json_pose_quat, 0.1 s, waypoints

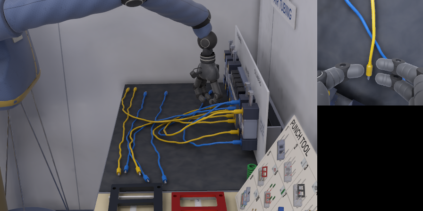R 881 33 34, 3 2 -100, -54 84 0, 20, tips 0 -23 159, 15 20 160, -15 21 160. Base. Camera 774 -1792 821, -5 91 -40, 100 4 -3
{"arm": {"position": [0.881, 0.033, 0.034], "rotation": [0.019, -0.280, 0.960, 0.004], "gripper": 0.020, "thumb": [0.000, -0.023, 0.159], "index": [0.015, 0.020, 0.160], "middle": [-0.015, 0.021, 0.160]}, "base": [0.000, 0.000, 0.000]}

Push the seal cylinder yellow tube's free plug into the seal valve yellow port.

{"arm": {"position": [0.881, 0.033, 0.031], "rotation": [0.021, -0.277, 0.961, 0.003], "gripper": 0.021, "thumb": [0.000, -0.023, 0.158]}}
